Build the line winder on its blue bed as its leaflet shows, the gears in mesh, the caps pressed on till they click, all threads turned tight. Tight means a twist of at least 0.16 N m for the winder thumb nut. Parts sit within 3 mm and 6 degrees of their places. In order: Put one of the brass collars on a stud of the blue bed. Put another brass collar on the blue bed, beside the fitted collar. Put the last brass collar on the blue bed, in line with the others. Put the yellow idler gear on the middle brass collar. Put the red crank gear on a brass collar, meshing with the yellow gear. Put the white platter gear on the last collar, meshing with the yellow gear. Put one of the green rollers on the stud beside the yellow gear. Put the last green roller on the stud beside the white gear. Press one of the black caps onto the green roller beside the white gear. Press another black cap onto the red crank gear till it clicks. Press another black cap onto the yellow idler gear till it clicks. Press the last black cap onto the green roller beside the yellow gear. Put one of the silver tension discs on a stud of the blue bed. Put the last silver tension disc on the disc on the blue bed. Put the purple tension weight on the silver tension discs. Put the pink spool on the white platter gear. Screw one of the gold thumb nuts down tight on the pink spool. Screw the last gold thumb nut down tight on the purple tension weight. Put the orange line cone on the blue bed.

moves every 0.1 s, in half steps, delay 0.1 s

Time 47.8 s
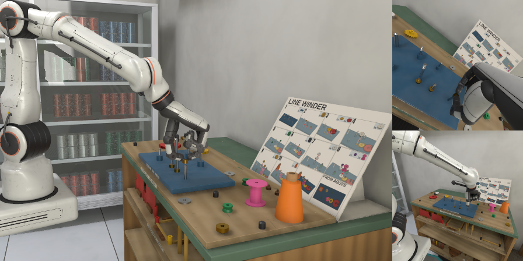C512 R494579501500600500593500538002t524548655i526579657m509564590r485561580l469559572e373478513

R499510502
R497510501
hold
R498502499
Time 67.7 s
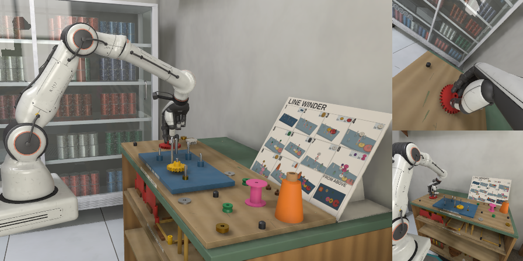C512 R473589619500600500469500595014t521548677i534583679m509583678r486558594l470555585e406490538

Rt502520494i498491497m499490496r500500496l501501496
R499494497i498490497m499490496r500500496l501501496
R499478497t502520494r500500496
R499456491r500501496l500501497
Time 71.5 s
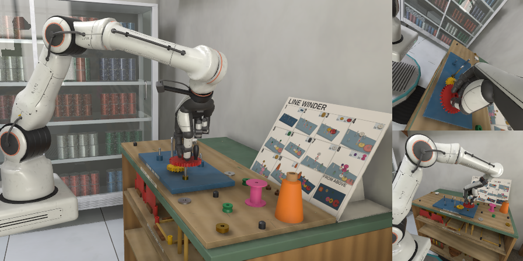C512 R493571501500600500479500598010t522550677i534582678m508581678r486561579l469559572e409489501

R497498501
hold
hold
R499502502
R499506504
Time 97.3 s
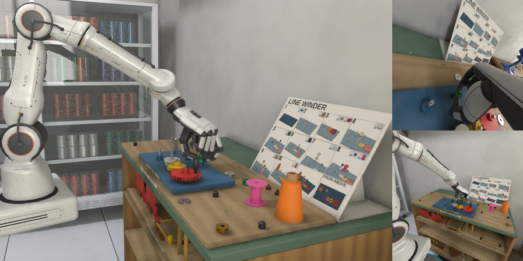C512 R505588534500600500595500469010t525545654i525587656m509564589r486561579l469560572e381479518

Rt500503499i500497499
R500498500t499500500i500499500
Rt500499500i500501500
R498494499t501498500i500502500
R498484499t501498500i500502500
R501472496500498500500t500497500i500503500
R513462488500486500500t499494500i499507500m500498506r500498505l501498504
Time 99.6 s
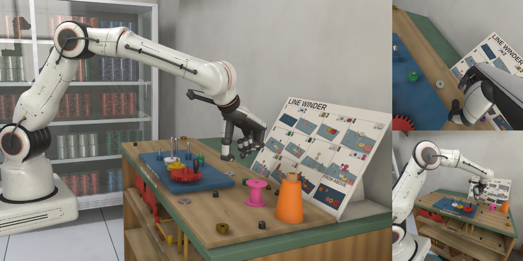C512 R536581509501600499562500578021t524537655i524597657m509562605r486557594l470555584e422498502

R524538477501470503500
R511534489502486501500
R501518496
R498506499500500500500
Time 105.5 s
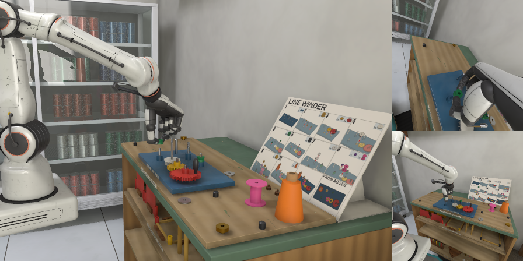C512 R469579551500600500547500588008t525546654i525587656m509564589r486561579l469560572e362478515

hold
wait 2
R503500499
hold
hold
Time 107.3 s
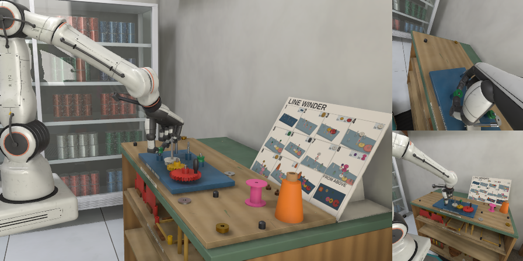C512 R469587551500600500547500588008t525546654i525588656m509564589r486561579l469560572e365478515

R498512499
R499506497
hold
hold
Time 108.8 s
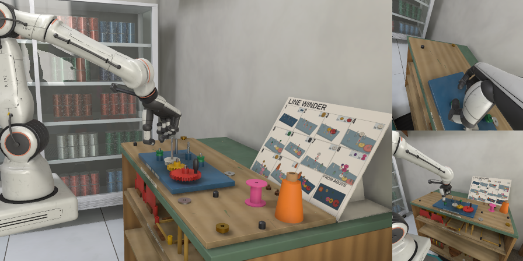C512 R465577560500600499555501584020t524537654i524596657m509561599r486560585l469558577e353479512

R461490581503524499500m500501504r500498506l501500502
R463496578503522499500m500500503r500498505l501500502
R463498571503520499500r500500503
R466502568503518499500r500500502
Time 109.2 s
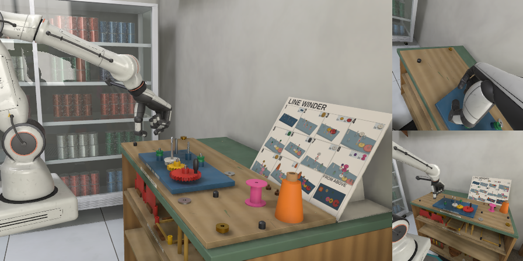C512 R456576577500600499569501573021t524537654i524596657m509562605r486557592l470556582e349481505

R469504567503518499500l500499502
R470506565502518501500
R468506565502520501500
R467508566503520499500
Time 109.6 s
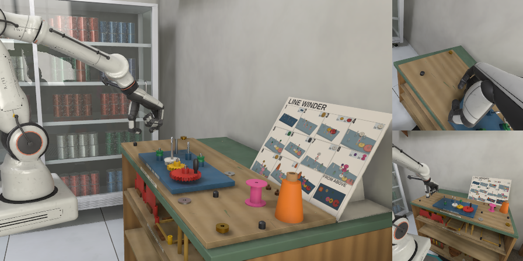C512 R450577590500600499577501564021t524537654i524596657m509562605r486557593l470555585e352480502

R468512569503520499500
R467518571500520500500
R463526576500522500500
R464530574502522501500
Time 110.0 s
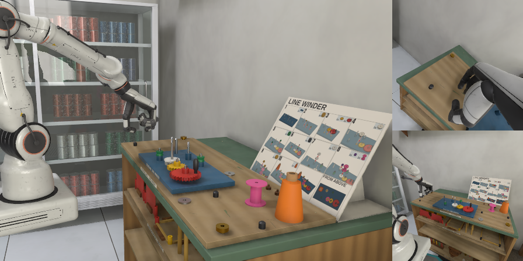C512 R443579605500600499586500551021t524537654i524596657m509562605r486557593l469555585e361479505

R471534562502518501500
R480534546502512501500
R488532525502506501500
R494526510502504501500
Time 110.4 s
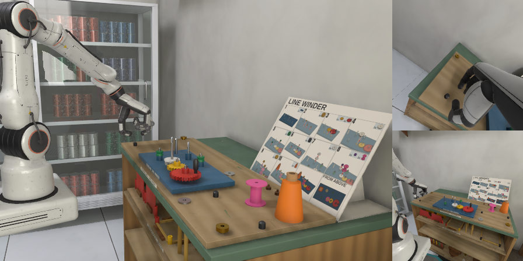C512 R436587619500600499592500539021t524537654i524596657m509562605r486557593l469555585e369478518

R497512501
hold
hold
hold
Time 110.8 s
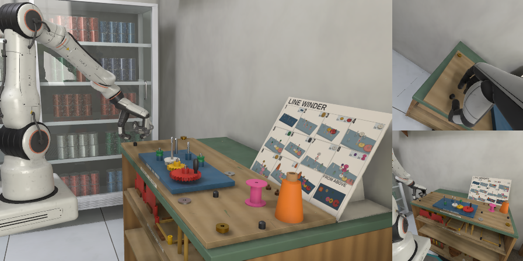C512 R436590620500600500593500537021t524537654i524596657m509562605r486557593l469555585e370478519

hold
R499510502t500502501i500498500
R499520504t500501500i500499499
R499528504t500503499i500497499m500500498r500500499l501500498
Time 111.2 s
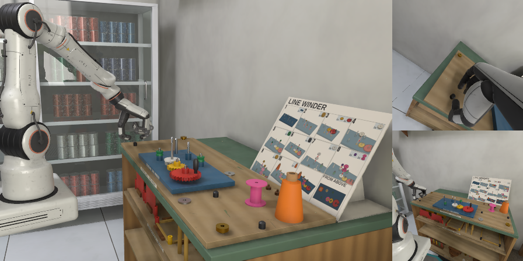C512 R435592621500600500593500538019t524538655i524595656m509562605r486557593l469555585e370478520

R500526500t500501500i500498500m499500500r500500501l501500500
R499524497t500499500i500500501m500500501r500500501
R499516497t500502500i500498500m500500499r499500499l500500499
R501508498i500497500m500500501r499500500l500501500
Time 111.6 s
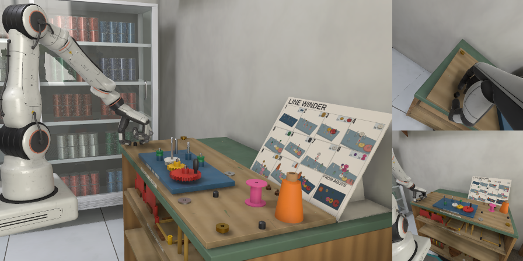C512 R435597621500600500593500537017t524539654i524594656m509562605r486557593l470555584e371479523

R501504498t500502500i500498500m500501500r500500499
Rt501503499i501496499m500500497r500501497l500500498
Rt501505499i501495499m500500495r500500496l501500496
Rt500503499i500497499m500500495r500500496l501501496
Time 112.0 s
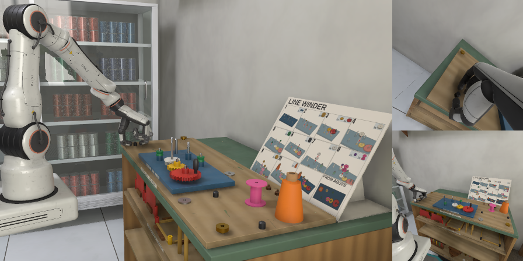C512 R435598621500600500593500537011t524543653i525589655m509562601r486557590l470556582e372479524

Rt500503500i500497500m500500495r500500496l501501496
Rt500503500i500497500m500500496r500501496l501501497
Ri500497500m500500496r500501496l500501497
Rt500504499i500497500m500500496r500501496l500501497
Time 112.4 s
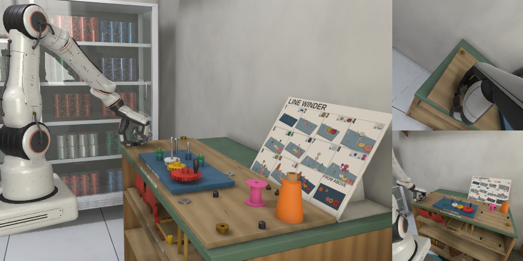C512 R435598621500600500593500537006t524547653i525586654m509562596r486558586l470557578e372479524

Ri500497500m500500496r500501496l500501497
Rt500503500i500497500m500501496r500501496l500501497
Rt501503500i501497500m500501497r499501497l500501497
R501496498t501504499i501497499m500502498r499502498
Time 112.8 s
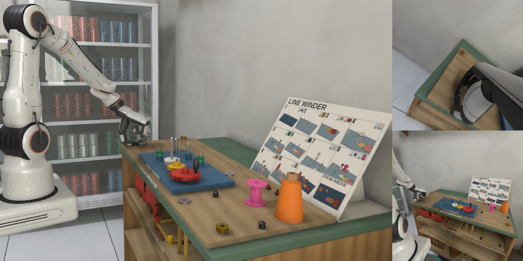C512 R435598621500600500593500537003t524549653i526583655m509563591r486559581l469559574e372479524

R501484496i501496500
R503470493t500504499i500496499m500501499r500502499
R509458478t500504499
R518452460
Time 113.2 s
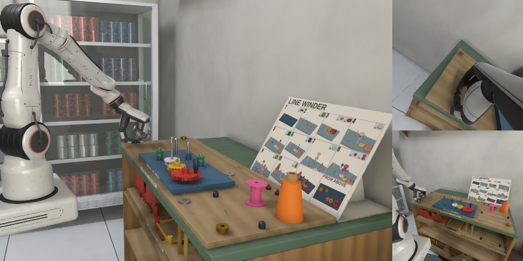C512 R436593619500600500593500538002t524550654i526583656m509564589r486561579l469559572e370478519

R528450440t500503499i500497499
R533456427
R540458415500500500500t501504499i501496499
R542462411i501495498
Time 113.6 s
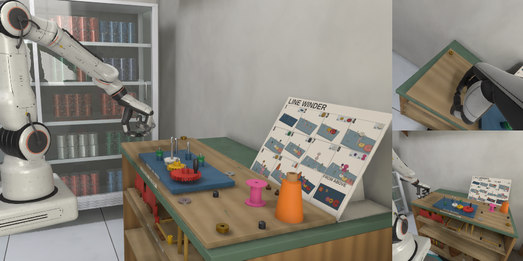C512 R444583604500600501593500538002t524550654i526583656m509564589r486561579l469559572e362479507

R542468411t501505499
R543472409i501494497
R543476409t501506498
R543480407
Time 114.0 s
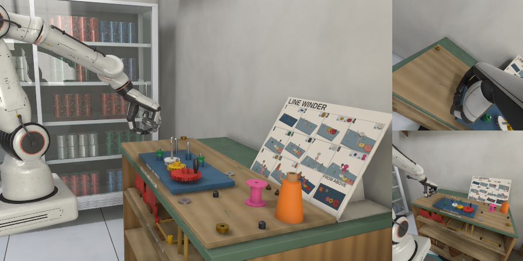C512 R453577585500600501593500538002t525550654i526582656m509564589r486561579l469559572e352481500

R544484406
R545486404
R543494409
R541502413
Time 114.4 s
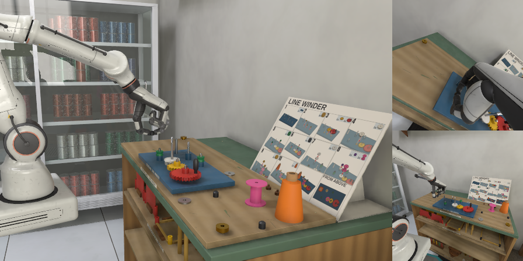C512 R461574567500600501593500538002t525550654i526582656m509564589r486561579l469559572e345482502

R536510426
R529518438
R517524462
R510526480
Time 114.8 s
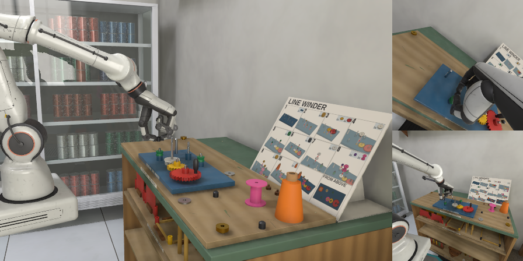C512 R469577552500600501593500538002t525550654i526582656m509564589r486561579l469559572e345481509

R504518491
Rt500505498i500495498
Rt500504499i500496499
Rt500502499i500498499m500499501r500500501l501500501
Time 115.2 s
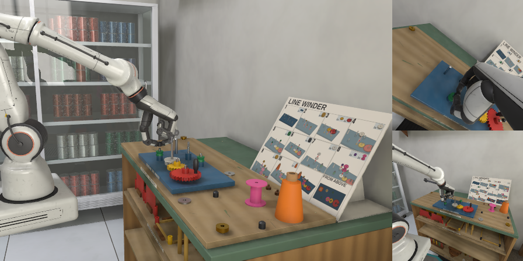C512 R469580550500600500593500538002t524550654i526582656m509564589r486561579l469559572e346481509

Rm500499503r500499503l501499502
R502500501m500499504l501499503
R501504503m500499504r500499503
R499508502
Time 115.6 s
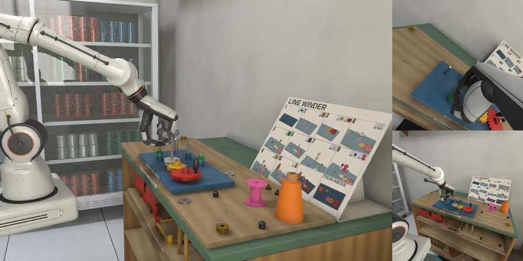C512 R469580551500600500593500538002t524549654i526583656m509563593r486560583l469558575e346481509

R500510500
R501510498m500500501l501499501
R499508497
R498504499
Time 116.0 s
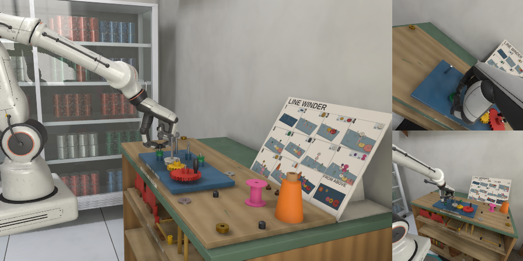C512 R469582551500600500593500538002t524549654i526583656m509562594r486560584l470557576e347481510

hold
R500500500
hold
Rt501503499i501496498r500500501
Rt501506498i501494497m500501499r499500499l500501499
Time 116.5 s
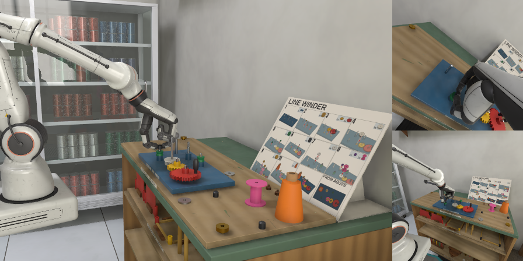C512 R469582551500600500593500538002t524549654i526583656m509562595r486559584l470557576e347481510

Ri501493497m500501497r499501497l500501498
R500502500t501506498m500501496l500501497
R500506500t501506498r500501497l500501498
R500510500m500501498
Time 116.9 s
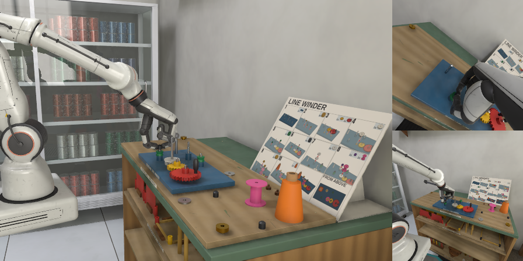C512 R469583551500600500593500538001t524550654i526582656m509563591r485560581l469559574e347481510

R500510500l500501499
R500508500
R500510500t501508497i501493497r500501499
Rt501509497i501492497
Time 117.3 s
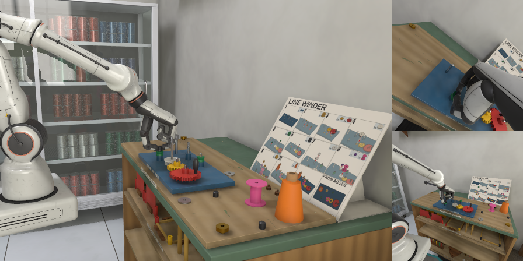C512 R469584551500600500593500538002t524550654i526581655m509564590r486561580l468560573e348480510

Rt502511496i502491496m500500499
R500504500t502512495i502489495
R501498498t502513495i502488495
R500494500t502514495i502487494
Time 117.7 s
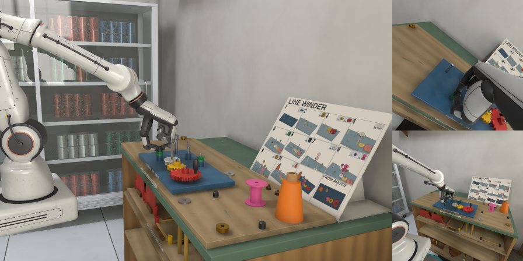C512 R469584551500600500593500538001t524550654i526581655m509564589r486561580l468560572e348481510

R500492500
R500492500t502512495i502489494
hold
Rt502509496i502491496
